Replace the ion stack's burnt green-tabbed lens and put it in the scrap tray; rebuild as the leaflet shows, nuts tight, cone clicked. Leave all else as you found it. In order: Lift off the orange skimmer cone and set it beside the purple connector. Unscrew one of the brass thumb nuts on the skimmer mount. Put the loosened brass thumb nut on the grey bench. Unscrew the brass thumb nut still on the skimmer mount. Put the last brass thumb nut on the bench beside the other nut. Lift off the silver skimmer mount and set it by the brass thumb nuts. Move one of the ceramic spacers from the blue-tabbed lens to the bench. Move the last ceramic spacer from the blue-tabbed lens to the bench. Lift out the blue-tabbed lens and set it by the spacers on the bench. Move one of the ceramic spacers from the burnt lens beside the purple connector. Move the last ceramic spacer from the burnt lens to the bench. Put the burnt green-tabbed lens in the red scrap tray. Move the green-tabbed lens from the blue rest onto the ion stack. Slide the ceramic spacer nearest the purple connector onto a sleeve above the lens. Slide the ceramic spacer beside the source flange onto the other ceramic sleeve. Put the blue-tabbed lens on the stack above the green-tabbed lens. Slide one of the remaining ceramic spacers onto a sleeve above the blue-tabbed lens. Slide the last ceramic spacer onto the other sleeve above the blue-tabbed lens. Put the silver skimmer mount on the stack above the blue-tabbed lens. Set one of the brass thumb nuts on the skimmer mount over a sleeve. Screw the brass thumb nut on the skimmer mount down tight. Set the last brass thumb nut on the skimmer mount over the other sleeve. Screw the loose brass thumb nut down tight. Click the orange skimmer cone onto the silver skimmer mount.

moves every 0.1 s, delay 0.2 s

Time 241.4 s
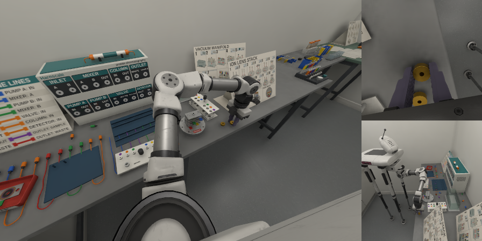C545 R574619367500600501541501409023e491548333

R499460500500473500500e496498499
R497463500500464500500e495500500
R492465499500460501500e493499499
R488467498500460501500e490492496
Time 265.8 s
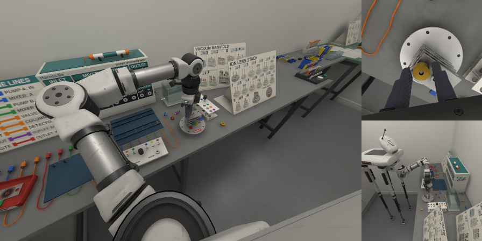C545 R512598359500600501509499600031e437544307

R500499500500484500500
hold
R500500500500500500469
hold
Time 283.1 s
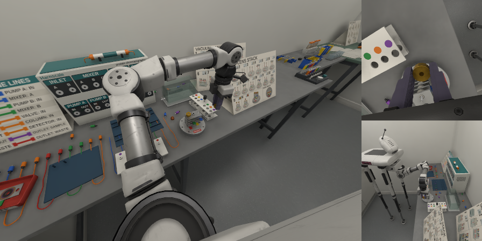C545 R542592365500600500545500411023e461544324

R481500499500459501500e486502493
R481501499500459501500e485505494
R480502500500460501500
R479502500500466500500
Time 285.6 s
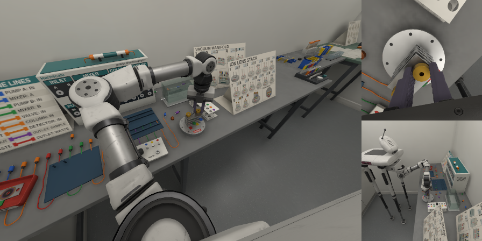C545 R524599365500600501588501453023e447546316

R500501500500556500500
R500501500500556500500
R500501500500556500500
R500501500500556500500
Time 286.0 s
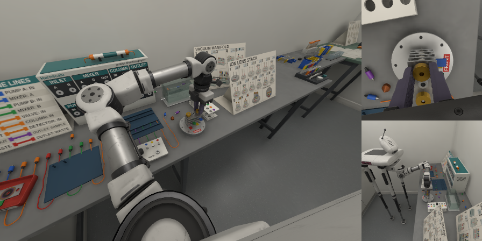C545 R524599365500600501530501405023e446552318

R500501500500556500500
R500501500500556500500e501505502
R500501500500556500500e500499500
R500501500500556500500
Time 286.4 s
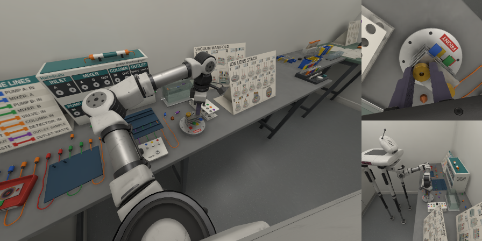C545 R524599365500600501464500407023e446556319

R500501500500555500500
R500501500500555500500e500498499
R500501500500556500500e500494498
R500501500500556500500
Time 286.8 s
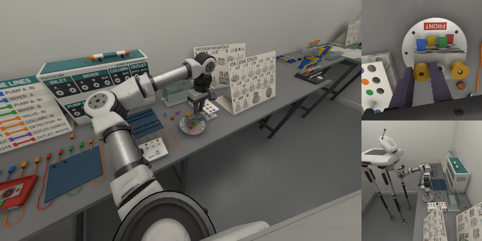C545 R524599365500600501409500458023e446557320

R500501500500555500500e500507502
R500501499500555500500e500496499
R500501499500555500500
R500501500500552500510
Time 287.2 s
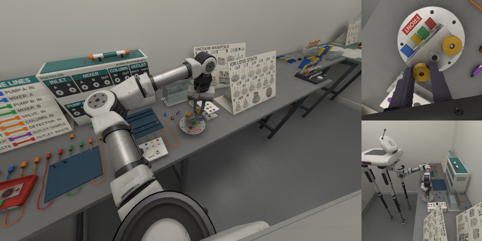C545 R524599365500600501406500533023e446556320

R500501500500534500507
R499501500500515500500
hold
hold
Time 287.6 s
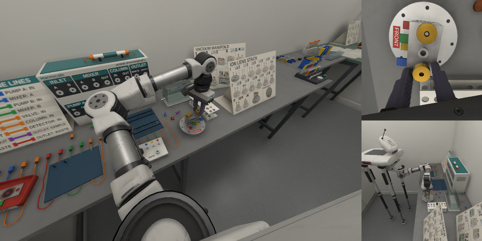C545 R524599365500600501433499574033e446558320

R501498500
R501497500500496500500
R500498500500476500500
R500499500500455500500
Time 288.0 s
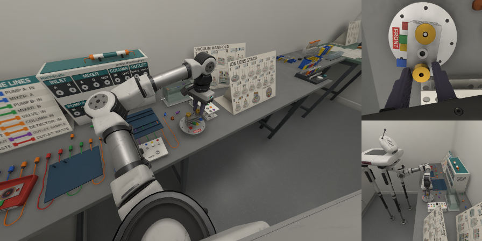C545 R524599365500600500430499571030e446558320

R500500500500443500500
R500500500500440500500
R500500500500440500500
R500500500500440500500
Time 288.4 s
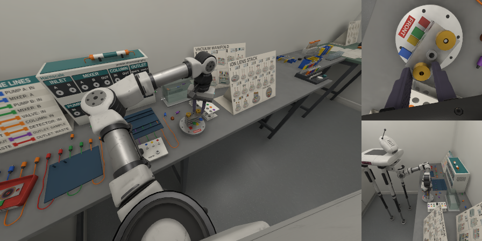C545 R524599365500600501400500501030e446553319

R500500500500440500500e502481494
R500500500500440500500
R500500500500440500500e501490496
R500500500500440500500e500499499
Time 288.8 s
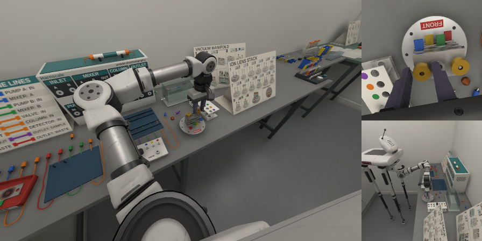C545 R524599365499600501432500427030e447546316

R500500500500439499500e499500499
R500500500500440500500e499503501
R500500499500440500500
R500500500500440500500e500500500
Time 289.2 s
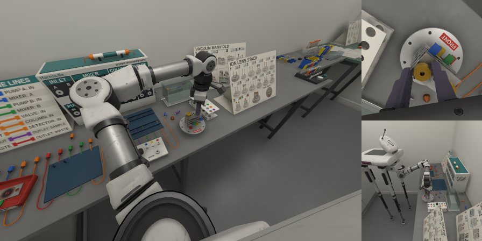C545 R524598365500600501498501400030e447545316

R500500500500440500500e500500500
R500500500500440500500e500500500
R500500500500440500500e500502501
R500500500500439500500
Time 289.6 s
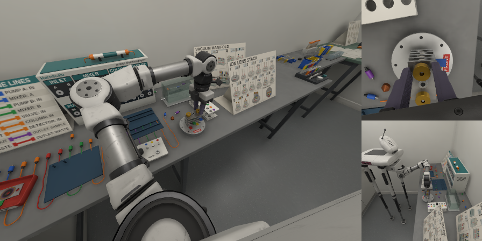C545 R524598365500600501573501431030e447545316

R500500500500440500500e500500500
R500500500500440500500e499501500
R500500500500440500500e499501500
R500500500500439500500e500502501
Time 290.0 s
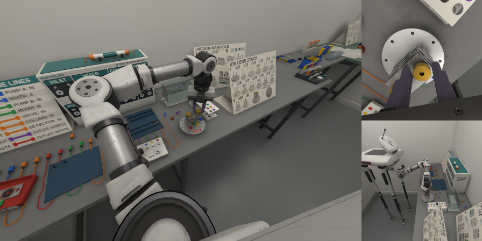C545 R524599365500600501598500518030e447545316

R500500500500440500500
R500500500500440500500e500505502
R499500500500440500500
R500500500500440500500e501495498
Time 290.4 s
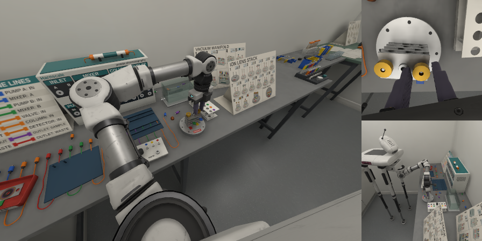C545 R524599365500600501561500579030e447545316

R500500500500440500500
R501500500500443500500
R500500500500463500500
R500500500500485500500
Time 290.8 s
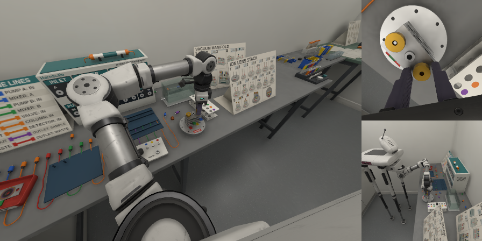C545 R524598365500600501476499597030e448541314

hold
R500500500500500500469
hold
hold
hold
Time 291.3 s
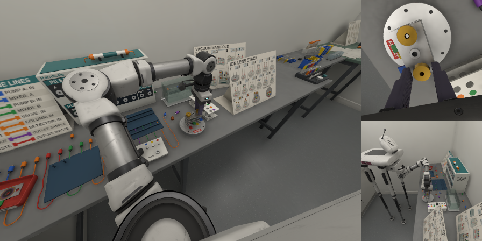C545 R524598365500600501470499595030e448539314

hold
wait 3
R500500500500523500500
R500500500500546500500
R500500500500559500500
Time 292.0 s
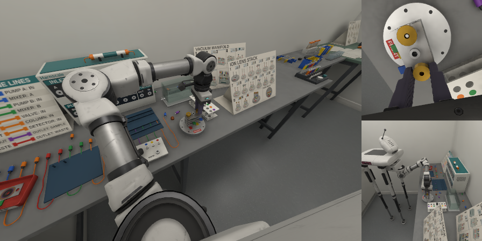C545 R524598365500600501480499598023e448540314

R500500500500560500500e497521508
R500500500500560500500
R500500500500560500500
R500500500500560500500
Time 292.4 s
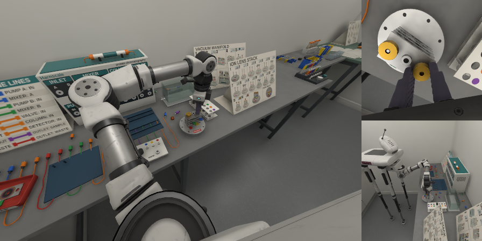C545 R524599365500600501549500587023e446548317

R500499500500560500500
R500499500500560500500
R500499500500560500500
R500499500500561500500e500506502
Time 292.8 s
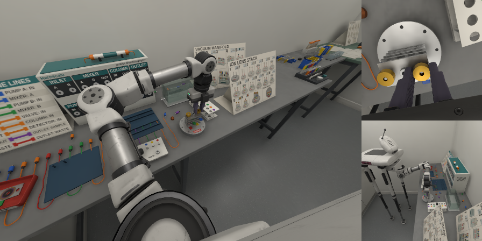C545 R524599364500600500599500512023e446554319

R500499500500561500500e500500500
R500499500500560500500
R500499500500560500500e500504501
R500499500500560500500e500497499
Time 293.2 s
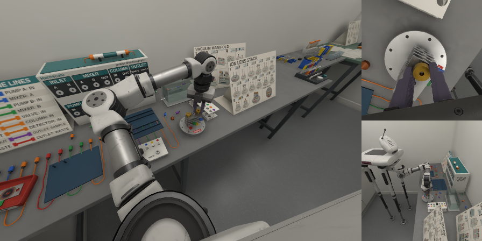C545 R524599364500600500581501442023e446556319

R500499500500560500500
R500499500500560500500
R500499500500561500500e500497499
R500499500500561500500
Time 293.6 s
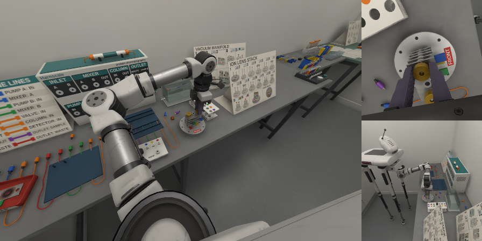C545 R524599364499600500502500400023e446557320

R500499500500560500500
R500499500500560500500e500500500
R500499500500560500500e500492498
R500499500500560500500
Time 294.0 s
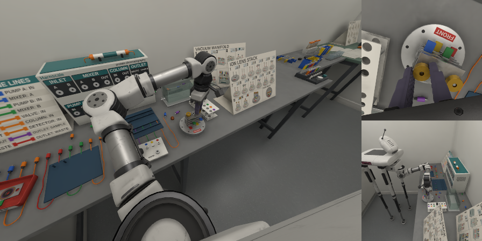C545 R524599364499600501427500432023e446557320

R500499500500560500500e499505501
R500499500500560500500e500497499
R500499500500560500500
R500499500500561500500
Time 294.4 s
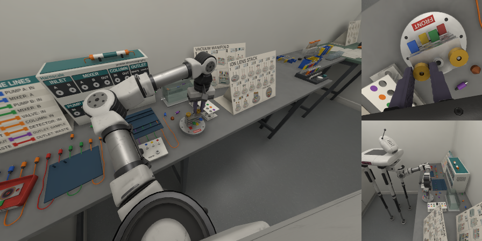C545 R524599364499600501400499498023e446556319

R500499500500557500510
R500499500500537500507
R500499500500515500500
hold
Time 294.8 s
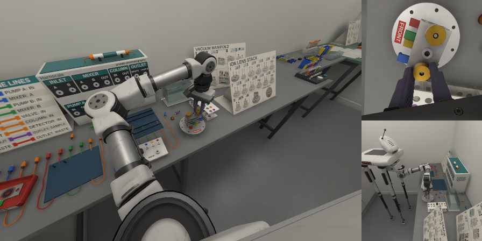C545 R524599364500600501429499570023e446559320

hold
hold
R500500500500496500500
R500500500500477500500
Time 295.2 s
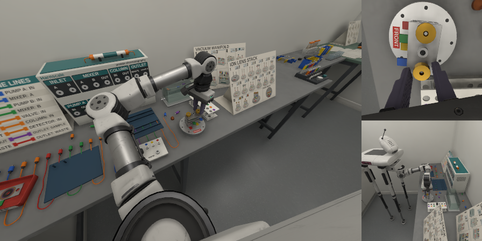C545 R524599365500600501433499574030e446559320

R500500500500456500500
R500500500500443500500
R500500500500440499500
R500500500500440500500
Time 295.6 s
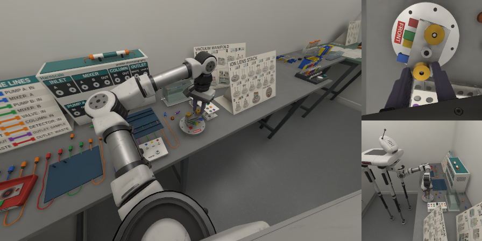C545 R524599365499600501405499533030e446556320

R500500500499440500500
R500499500500440500500e501481494
R500500500500439499500
R500500499500440500500
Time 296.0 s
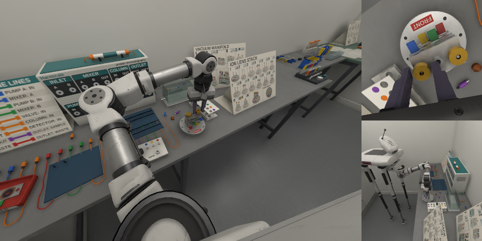C545 R524599365499600501413500452030e446550318

R500500499500440500500
R500500500500440500500e500497499
R500500500500440500500
R500500501500440499500e499506502
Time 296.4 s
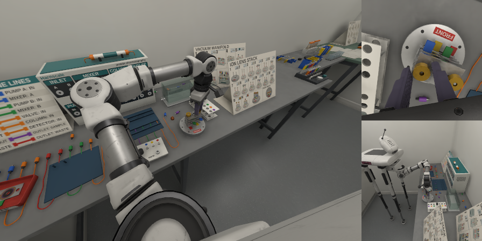C545 R524599365499600501477501403030e447545316

R500500500500440500500e500501500
R500500500500440500500e499505501
R500500500500440500500e500501500
R500500500500440500500
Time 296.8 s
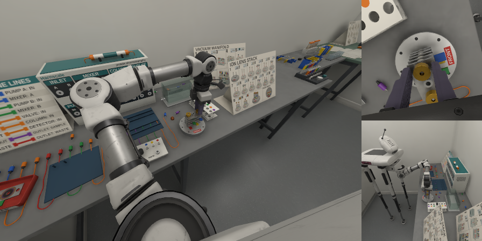C545 R524599365500600501548501412030e447545316

R500500500500439500500e500500500
R500500500500439500500e500500500
R500500500500440500500e499503501
R499500500500440500500e500501501
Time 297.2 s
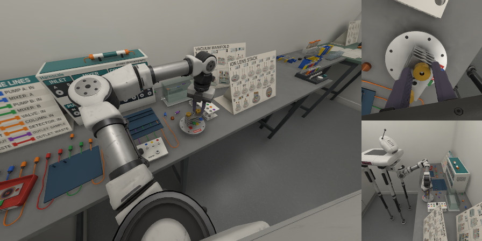C545 R524598365500600501597500477030e447545316

R500500500500440500500
R500500500500440500500e500501500
R500500500500440500500e500500500
R501500500500440500500e500504502
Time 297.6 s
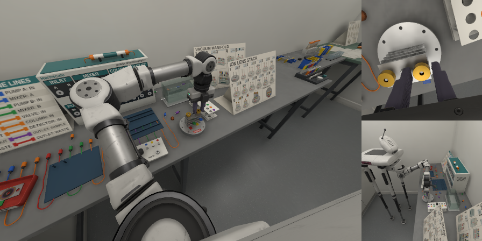C545 R524599365500600501582500557030e447545316

R500500500500440500500e501500501
R500500500500440500500
R499500500500443500500
R500500500500463500500
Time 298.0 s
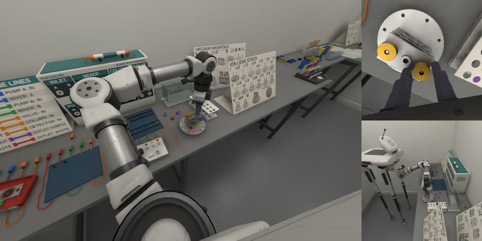C545 R524599365500600501503499600030e447545316

R500500500500484500500
hold
R500500500500500500470
hold
